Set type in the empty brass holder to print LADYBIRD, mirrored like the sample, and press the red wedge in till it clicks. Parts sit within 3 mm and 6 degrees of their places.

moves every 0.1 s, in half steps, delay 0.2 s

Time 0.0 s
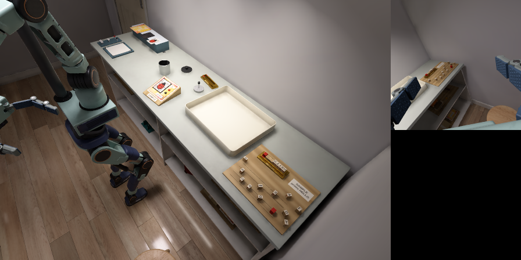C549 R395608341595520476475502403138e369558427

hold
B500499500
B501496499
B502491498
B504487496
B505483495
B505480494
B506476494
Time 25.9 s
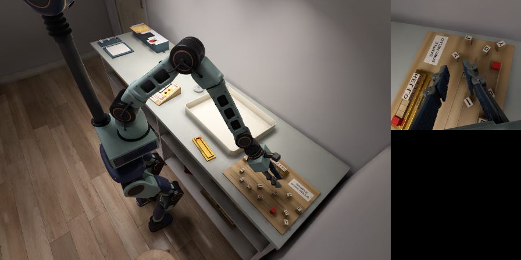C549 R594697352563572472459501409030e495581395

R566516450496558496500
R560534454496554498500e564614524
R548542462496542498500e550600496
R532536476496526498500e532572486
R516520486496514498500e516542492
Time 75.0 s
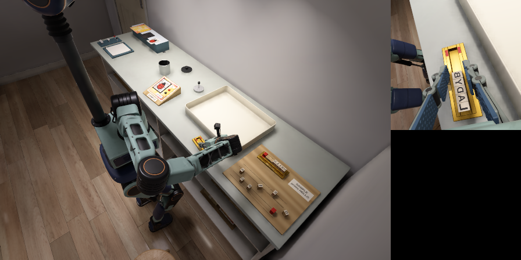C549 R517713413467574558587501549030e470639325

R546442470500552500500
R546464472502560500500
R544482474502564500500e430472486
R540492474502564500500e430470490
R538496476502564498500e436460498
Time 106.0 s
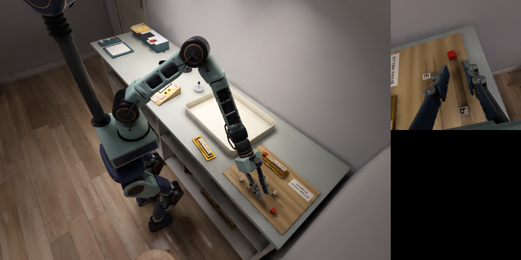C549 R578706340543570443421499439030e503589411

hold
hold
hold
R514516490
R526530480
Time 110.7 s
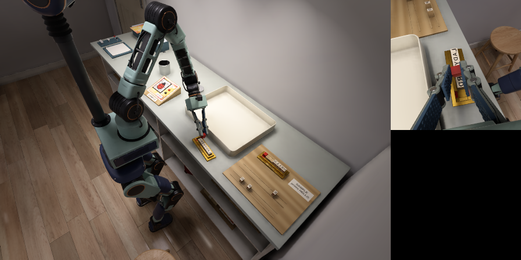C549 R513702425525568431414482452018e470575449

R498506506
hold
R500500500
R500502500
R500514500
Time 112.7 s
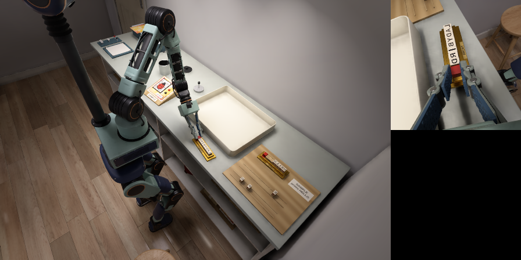C549 R508715429535569437413500451018e467581461

hold
hold
hold
R500496500504500502500
R500490500510500506500
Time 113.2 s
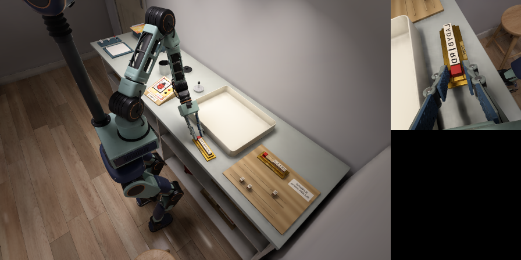C549 R509716429536569437413500451030e467582461

R500486498518500510500
R502486494524500514500
R504486490528500516500
R506486488528500516500
R506488488524500514500
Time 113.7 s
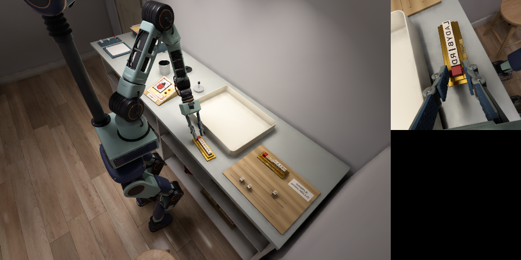C549 R509712428528583451413500451030e467571446

R504492492518500510500
R502496496510500506500
hold
hold
hold
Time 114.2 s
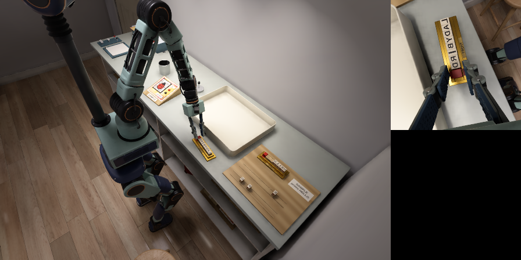C549 R510710426521591463413500451030e467566434

R500500498500500500470
hold
hold
hold
hold
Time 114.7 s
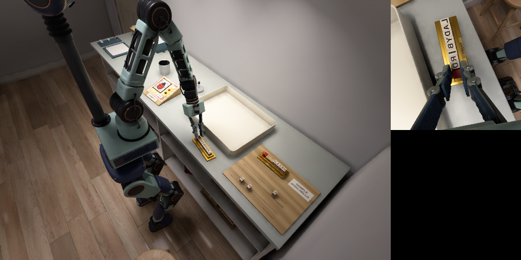C549 R510710426521591463413500451012e467566434

hold
R500504500
R500510500
R500512500
R500512502
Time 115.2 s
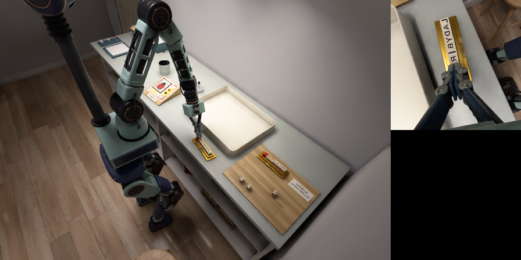C549 R510711426521591463413500451000e467566434

R500510502
hold
hold
R500510500
R500518500
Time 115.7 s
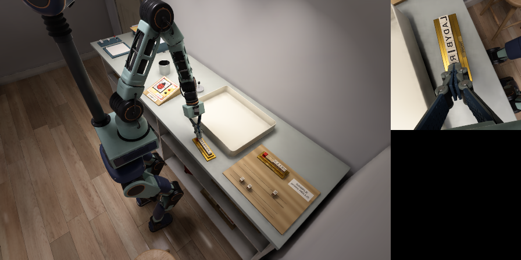C549 R510713426521591463413500451000e468567436

R500524500
R500526500
R502528500
hold
hold
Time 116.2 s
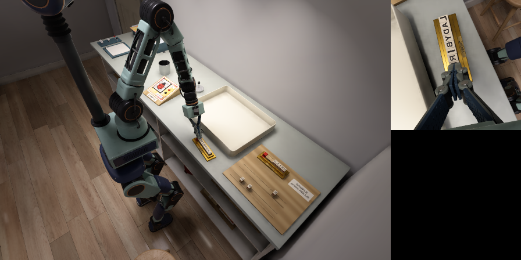C549 R510713426522590463413501451000e469568437

R500502500
R500476502500500500538
R494436514490500496500
R484406526482500490500
R480402534476500486500
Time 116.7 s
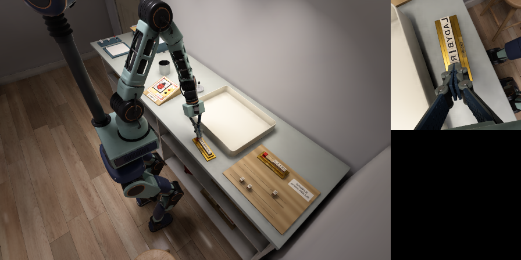C549 R510707428523589461413500451000e464565434

R480410534474500486500
R486430528480502490500
R490450520486502492500
R494474510492500496500
hold
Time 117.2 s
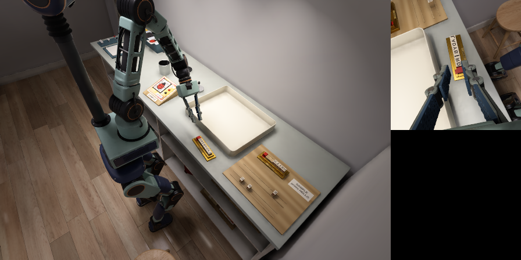C549 R505686435531579446413501451032e453560432

hold
hold
hold
hold
hold
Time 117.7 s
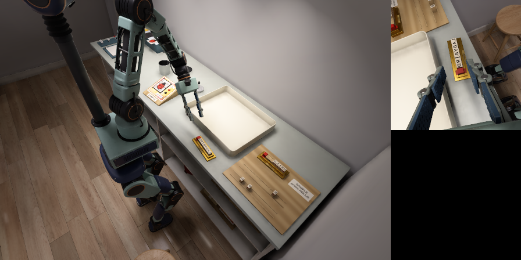C549 R505684436532577444413500451044e452560432

hold
hold
hold
hold
hold
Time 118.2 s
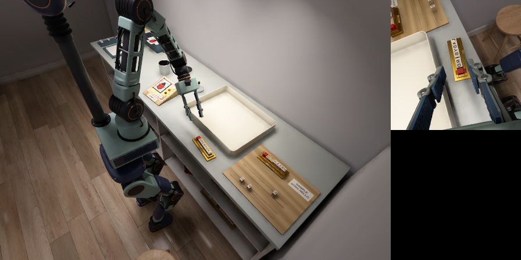C549 R505684436532577444413500451044e452560432

done
